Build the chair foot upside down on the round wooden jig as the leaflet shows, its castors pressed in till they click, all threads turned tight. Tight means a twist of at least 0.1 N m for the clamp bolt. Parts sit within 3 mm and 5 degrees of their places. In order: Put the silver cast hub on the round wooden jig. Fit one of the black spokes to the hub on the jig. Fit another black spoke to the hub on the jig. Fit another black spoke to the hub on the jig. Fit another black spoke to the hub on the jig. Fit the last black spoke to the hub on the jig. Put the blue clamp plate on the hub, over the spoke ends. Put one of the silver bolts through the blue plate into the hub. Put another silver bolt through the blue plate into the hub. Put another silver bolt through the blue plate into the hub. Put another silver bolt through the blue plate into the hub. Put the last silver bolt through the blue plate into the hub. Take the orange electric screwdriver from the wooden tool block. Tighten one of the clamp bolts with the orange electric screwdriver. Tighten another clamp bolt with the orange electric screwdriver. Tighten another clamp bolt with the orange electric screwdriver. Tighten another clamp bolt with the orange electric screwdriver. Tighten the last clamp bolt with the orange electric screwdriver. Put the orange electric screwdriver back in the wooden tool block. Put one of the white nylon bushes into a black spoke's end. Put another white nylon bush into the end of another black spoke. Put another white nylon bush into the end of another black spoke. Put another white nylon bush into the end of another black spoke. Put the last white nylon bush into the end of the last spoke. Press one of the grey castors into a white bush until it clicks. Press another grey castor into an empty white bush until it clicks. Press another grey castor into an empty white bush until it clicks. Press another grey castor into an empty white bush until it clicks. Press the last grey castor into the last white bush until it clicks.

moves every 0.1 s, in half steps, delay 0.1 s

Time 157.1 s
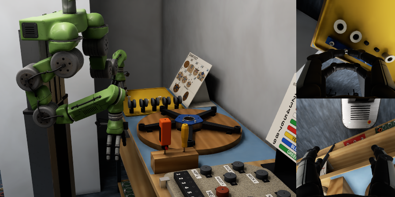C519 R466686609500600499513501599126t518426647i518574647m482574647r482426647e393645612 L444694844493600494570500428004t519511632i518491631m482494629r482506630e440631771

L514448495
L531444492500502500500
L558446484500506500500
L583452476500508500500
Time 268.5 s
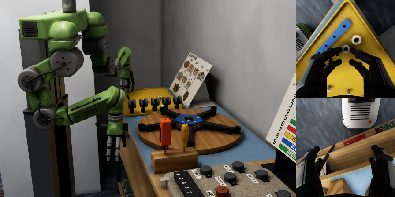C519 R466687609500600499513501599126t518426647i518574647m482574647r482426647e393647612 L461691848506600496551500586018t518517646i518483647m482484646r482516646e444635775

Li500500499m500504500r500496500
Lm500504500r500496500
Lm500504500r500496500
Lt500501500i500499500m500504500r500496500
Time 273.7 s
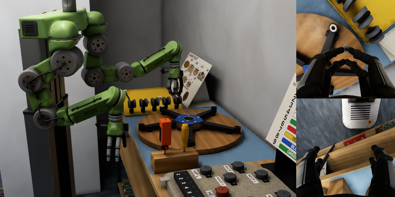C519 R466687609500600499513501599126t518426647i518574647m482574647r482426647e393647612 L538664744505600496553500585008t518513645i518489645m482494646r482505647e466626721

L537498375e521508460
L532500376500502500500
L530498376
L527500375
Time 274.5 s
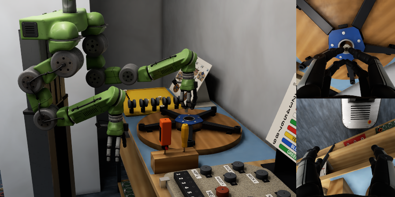C519 R466687609500600499513501599126t518426647i518574647m482574647r482426647e393648612 L552665686505600497554500584008t518513645i518489645m482494646r482505647e477624700

L509504372
L504504373
L500506374
L497510375499502498500
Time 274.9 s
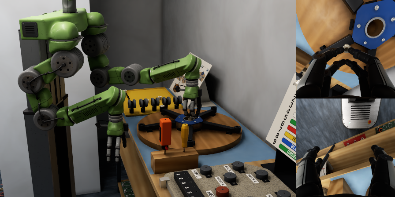C519 R466687609500600499513501599126t518426647i518574647m482574647r482426647e393648612 L553666659505600497555500584008t518513645i518489645m482494646r482505647e481621688

L493512383
L491512399
L491516417
L494522445
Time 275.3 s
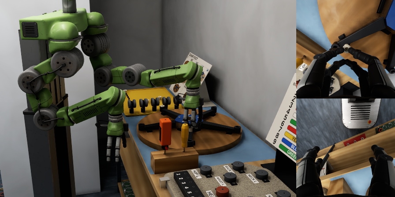C519 R466687609500600500513500599126t518426647i518574647m482574647r482426647e393648612 L552669635505600497555500583008t518513645i518489645m482494646r482505647e484618676

L495526472
L498518491
hold
hold
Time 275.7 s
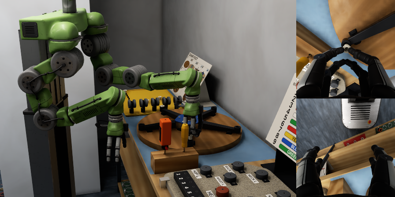C519 R466687609500600500513500599126t518426647i518574647m482574647r482426647e393648612 L551674628505600497555500583008t518513645i518489645m482494646r482505647e484619674

L499498504498500499500
hold
L498500501
L496502501
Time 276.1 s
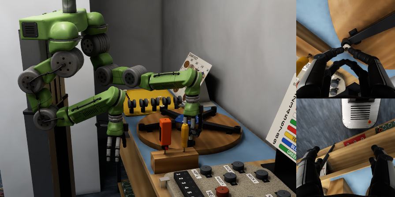C519 R466687609500600500513500599126t518426647i518574647m482574647r482426647e393648612 L551674628506600496555500583008t518513645i518489645m482494646r482505647e484620674

L493502502498500499500
L495502503
L498504501
hold
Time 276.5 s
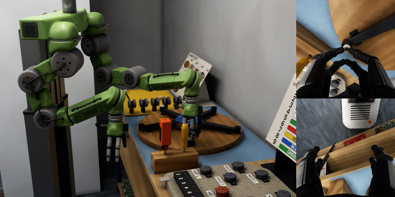C519 R466687609500600500513500599126t518426647i518574647m482574647r482426647e393648612 L550675629506600495555501583008t518513645i518489645m482494646r482505647e483621675

hold
hold
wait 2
L497498503
L497498505
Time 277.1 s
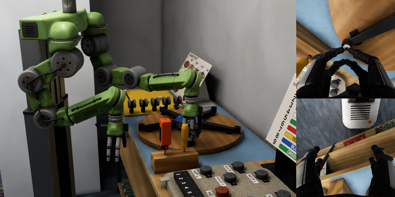C519 R466687609500600500513500599126t518426647i518574647m482574647r482426647e393648612 L550675628506600495555501583008t518513645i518489645m482494646r482505647e483621675

hold
L497498503
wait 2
L498500499
hold
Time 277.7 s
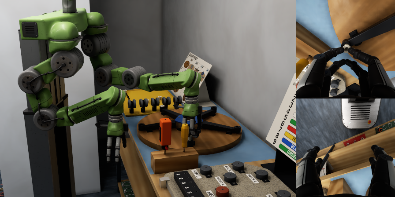C519 R466687609500600500513500599126t518426647i518574647m482574647r482426647e393648612 L550675629506600495555501583008t518513645i518489645m482494646r482505647e483621675

L498498499
hold
L498502501
L499506502
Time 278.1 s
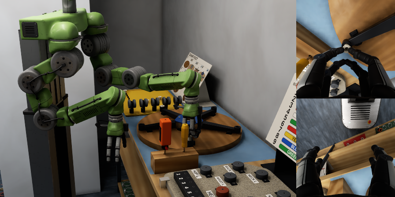C519 R466687609500600500513500599126t518426647i518574647m482574647r482426647e393648612 L550675629506600495555501583008t518513645i518489645m482494646r482505647e483621675

hold
hold
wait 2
L498502501
L498508501
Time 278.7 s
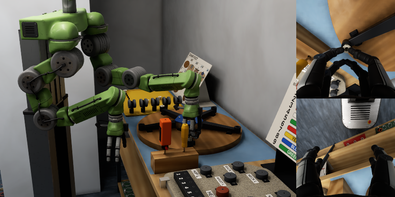C519 R466687609500600500513500599126t518426647i518574647m482574647r482426647e393648612 L550676629506600495555501583008t518513645i518489645m482494646r482505647e483621675

L498510501502500499500
L498508501
L498506501
L498506501
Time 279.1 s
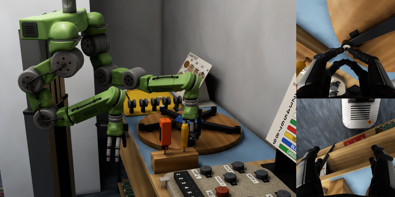C519 R466687609500600500513500599126t518426647i518574647m482574647r482426647e393648612 L550678629506600496555500583008t518513645i518489645m482494646r482505647e483622674

L498508501
L497508503
hold
hold
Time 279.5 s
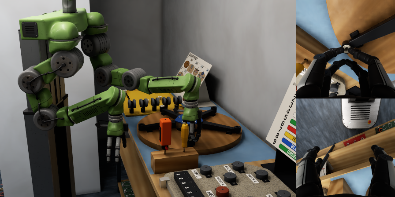C519 R466687609500600500513500599126t518426647i518574647m482574647r482426647e393648612 L550680628506600496555500583008t518513645i518489645m482494646r482505647e483623675

Lm500520490
L499498502t500495497i500509495m500512493r500489493
Lt500503500i500498499m500495498r500505498
L499496502t500509501i500489501m500484500r500517500
